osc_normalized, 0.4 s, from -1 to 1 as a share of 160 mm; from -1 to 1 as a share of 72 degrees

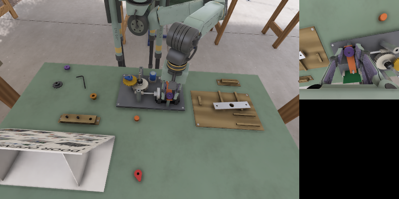R 657 76 938, 0 1 -100, -37 -93 -1, 35. Base. Camera 1026 -79 1411, -59 12 -80, 14 99 4

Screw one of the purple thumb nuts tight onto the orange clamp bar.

[0.000, 0.000, 0.000, -0.004, -0.009, 0.685, 0.42, 0.000, 0.000, 0.000]
